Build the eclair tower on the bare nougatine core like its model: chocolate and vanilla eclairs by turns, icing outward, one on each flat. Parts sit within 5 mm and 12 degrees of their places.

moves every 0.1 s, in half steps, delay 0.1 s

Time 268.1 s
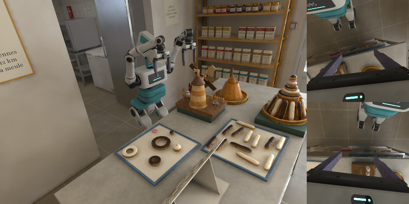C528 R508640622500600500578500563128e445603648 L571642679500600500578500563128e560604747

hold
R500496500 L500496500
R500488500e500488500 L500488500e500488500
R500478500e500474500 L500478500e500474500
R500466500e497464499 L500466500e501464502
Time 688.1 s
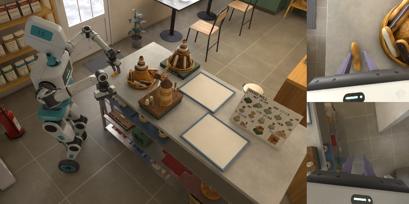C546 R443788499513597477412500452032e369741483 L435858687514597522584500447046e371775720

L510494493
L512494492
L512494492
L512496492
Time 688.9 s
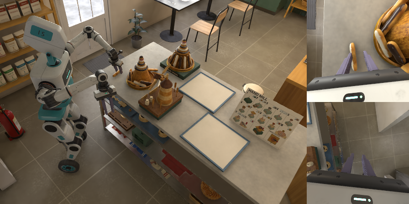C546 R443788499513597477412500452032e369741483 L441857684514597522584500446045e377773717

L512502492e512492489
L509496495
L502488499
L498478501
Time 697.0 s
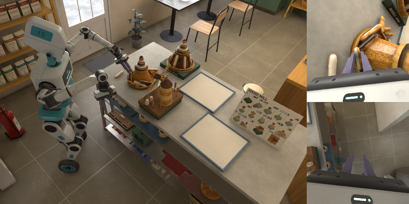C546 R443788499513597477412500452032e369741483 L466854683553583485580445476023e364780724

L494492501
L492490502
L487488502
L484484504
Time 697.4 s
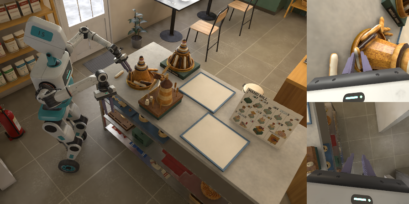C546 R443788499513597477412500452032e369741483 L465852683554583485579444476023e362780725

L480482506
L479480506
L479480504
L480482506501502502496
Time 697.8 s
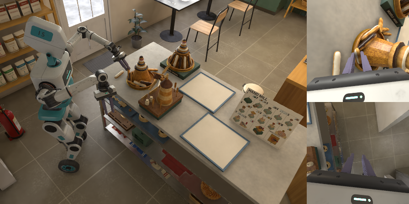C546 R443788499513597477412500452032e369741483 L461847684554583485579444476021e357780727

L488490504
L496496502500500500500
hold
L498500501500500500496
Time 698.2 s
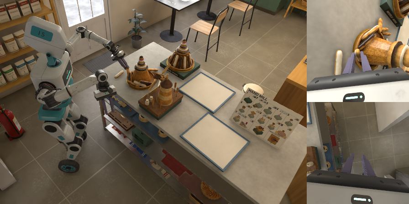C546 R443788499513597477412500452032e369741483 L459846685554583485579444476021e356780728

hold
hold
hold
Re500492496 L497500504e502488499
L498496510e498490501
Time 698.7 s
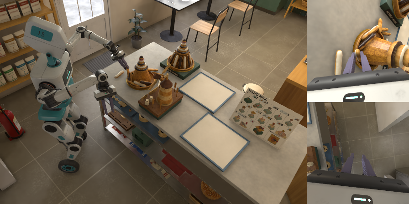C546 R443788499513597477412500452032e369741483 L459846685554583485579444476020e355780728

L497494517
L493494522
L492490529
L492490533
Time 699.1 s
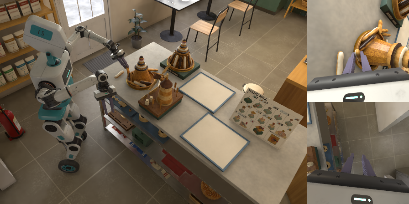C546 R443788499513597477412500452032e369740482 L458845689554583485579444476021e353780729

L493492535
L493496535
L492500533
L493502530
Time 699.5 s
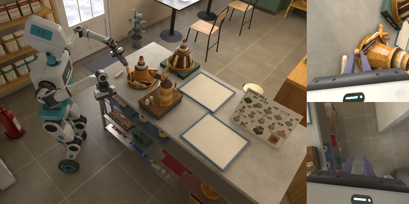C546 R443788500513597477412500452032e369740482 L456843696554583485579444475020e348781730

L494502528
L496502522
L497502513
hold
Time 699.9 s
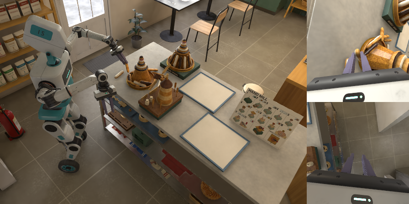C546 R443788500513597477412500452032e369740482 L455844702554583485579444475020e346782730

L500500500
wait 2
L494488505
L488474513501500502500
L485464523502504508500
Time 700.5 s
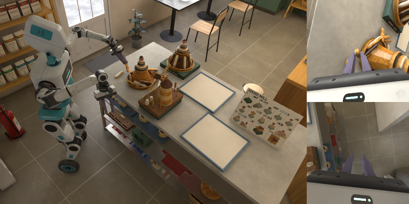C546 R443788500513597477412500452032e369740482 L454842703554583485579444475020e345782731

L489466535504510516500
L502486544508518529500
L516508548513522538500
L515506555518522540500e608454461
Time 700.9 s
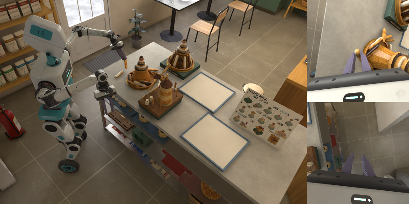C546 R443788500513597477412500452032e369740482 L453838711538591484584459465020e356778728

L506494560522520538500e600458454
L504482556522518534500
L502492544520516530500
L502512530515512521500
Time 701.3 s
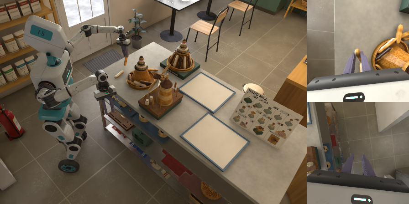C546 R443788499513597477412500452032e369740482 L455836722509599494585489448020e376771717

L503528519509508513500
L501534511505504506500
L500530504
L500524500
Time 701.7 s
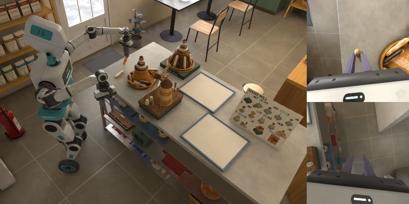C546 R443788500513597477412500452032e369740482 L455842726500600500582500443020e381773713

L501520502
L506522508
L509524513
L510526515
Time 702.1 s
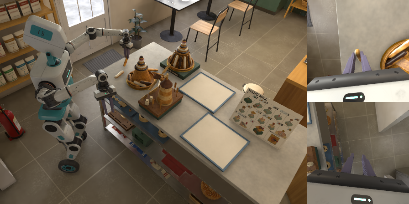C546 R443788500513597477412500452032e369740482 L456847727500600500582500443020e383775712

L510526515
L509526513
L508526512
L507528510
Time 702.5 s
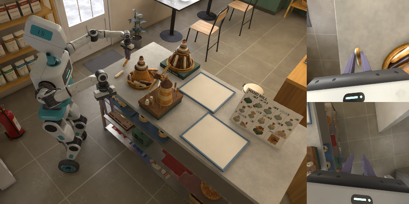C546 R443788499513597477412500452032e369740482 L458852730500600500583500444020e386779709

L506528508
L504530507
L503528505
L503522501
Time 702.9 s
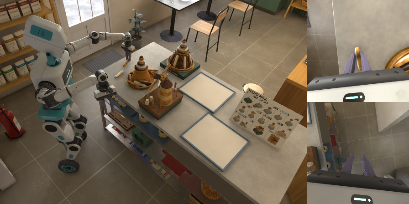C546 R443788499513597477412500452032e369740482 L459859732500600500583500444020e389782707

L503512501
L500506500
hold
hold
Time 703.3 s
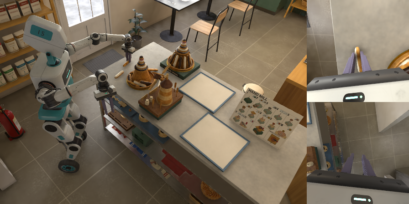C546 R443788499513597477412500452032e369740482 L459861732500600500583500444020e389783707

L500500500500500500525
hold
hold
hold
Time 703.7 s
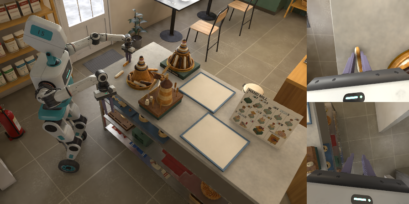C546 R443788499513597477412500452032e369740482 L459861732500600500583500444042e389783707

hold
hold
hold
L500498500502500499500
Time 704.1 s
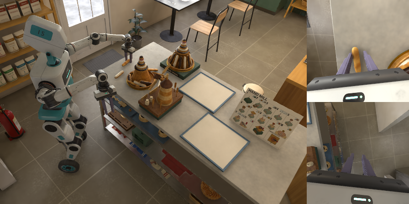C546 R443788499513597477412500452032e369740482 L459861732500600500583500444045e389783707

L498500496509500495500
L495502494517500489500
L492504488521500485500
L490504485525498483500
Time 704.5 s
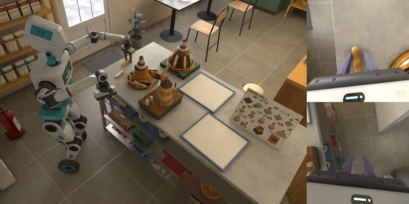C546 R443788500513597477412500452032e369740483 L459861731506599509583501444045e380779715

L492504484523500484500
L498504487
L504502491e503490496
L510500493e515494490
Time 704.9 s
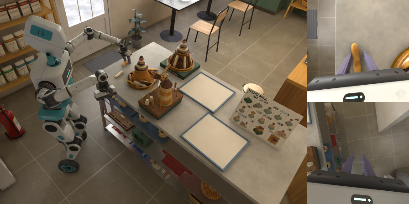C546 R443788499513597477412500452032e369740483 L457862728515597522583500444045e376777718

L512494492500500500500
L510494493
L508494494
L506494495
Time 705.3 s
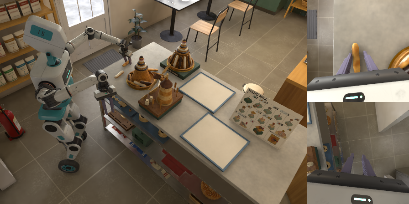C546 R443788499513597477412500452032e369740483 L460861727515597522583500444045e378776717

L506492495
L507492496
L507494496
L508496494
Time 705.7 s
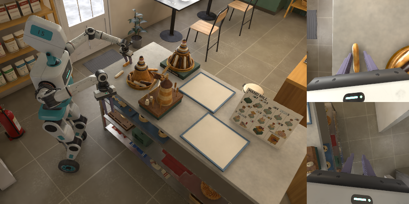C546 R443788499513597477412500452032e369740483 L461859726514597522583500444045e379776716

L510496493
L510496493
L511498495
L511498495
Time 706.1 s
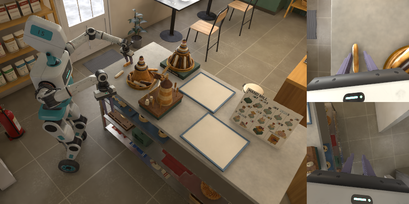C546 R443788499513597477412500452032e369740483 L463859724514597522583500444045e381776714

L507496496
L503492496
L500482500
L498472501
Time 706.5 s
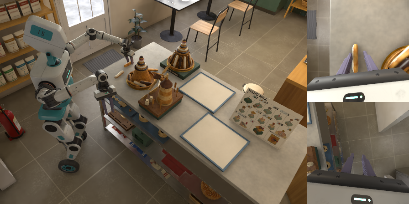C546 R443788500513597477412500452032e369740483 L464857723514597522583500444045e381775714

L496466502
L496468502
L498474501
hold
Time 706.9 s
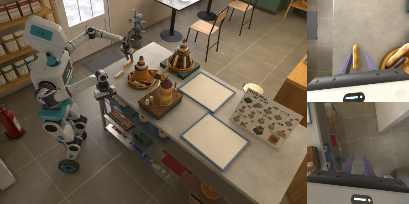C546 R443788499513597477412500452032e369740483 L464850724515597522583500444045e380773714

L500496500
hold
hold
hold
L492504502492504506460
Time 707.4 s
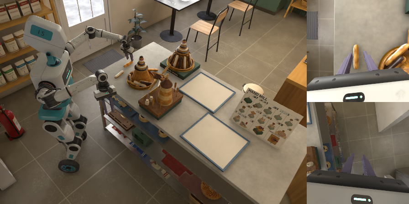C546 R443788499513597477412500452032e369740483 L464849724514597522583500444045e380773714

L483508502483510511460
L479508502481512512460
L478508500482510514467
L479506499483512515500
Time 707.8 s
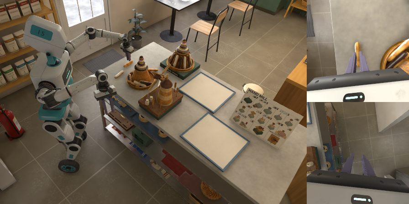C546 R443788500513597477412500452032e369740483 L460851724507599508578500438000e381775714

L480510501483512515500
L487516502
L496524500
L498524501500500500500
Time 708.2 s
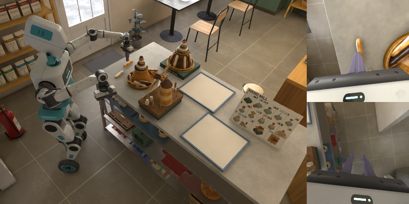C546 R443788500513597477412500452032e369740483 L457854724500600500575500434000e383777712

L500520500
L500514500
L502510499
L505504497
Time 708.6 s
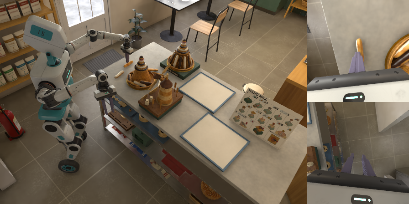C546 R443788499513597477412500452032e369740483 L457857724500600500575500433000e383779712

L510502493
L512502489
L514500488
L514500488
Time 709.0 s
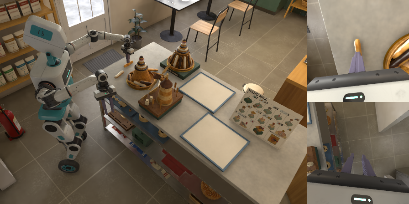C546 R443788499513597477412500452032e369740483 L459858722500600500575500433000e386779710

L513500486
L512500487
L512502489
L513504491
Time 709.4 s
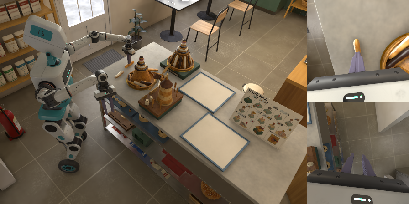C546 R443788499513597477412500452032e369740483 L462857720500600500575500434000e388779708

L512506489
L512506492
L512506492
L506500495
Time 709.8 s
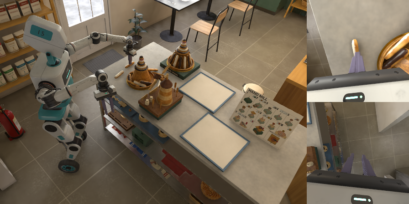C546 R443788499513597477412500452032e369740483 L465858717500600500575500434000e391780705

L502492499
L500480500
L500472500
L502470499
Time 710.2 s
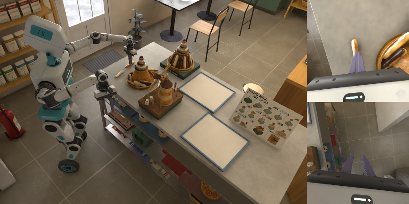C546 R443788500513597477412500452032e369740483 L465854717500600500575500433000e391779705

L500472500
L500482500
hold
L500500500
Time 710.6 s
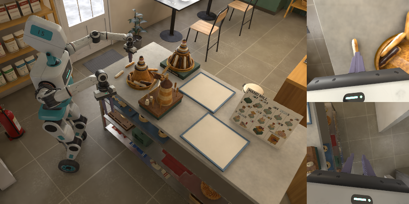C546 R443788500513597477412500452032e369740483 L465850717500600500575500434000e391777705

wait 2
L502502504505500497540
L504506507512498492540
L502506508514498488540
L501504506512498487540e472482525
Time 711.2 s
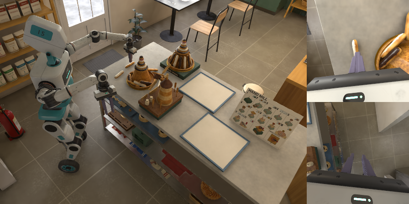C546 R443788499513597477412500452032e369740483 L465851718504600506575501434009e387776708

L503504505512498487525
L503504505512498489500
L503506505512500489500
L501508506512500489500
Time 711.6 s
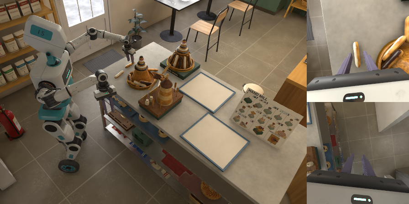C546 R443788499513597477412500452032e369740482 L466852719513598515576500435045e383773712

L500522504
L501536502
L502542499
L504536498
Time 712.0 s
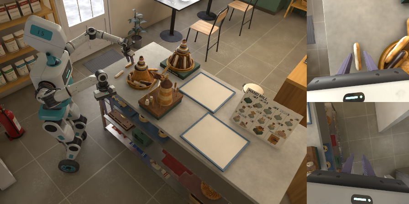C546 R443788499513597477412500452032e369740482 L466858720516597520576500435045e382775713

L504522498
L503510496
L506500495
L509496491
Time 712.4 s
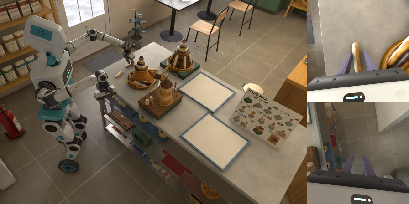C546 R443788500513597477412500452032e369740482 L467862719516597519576500435045e384777712

L509494491
L508494494
L506492495
L504492495
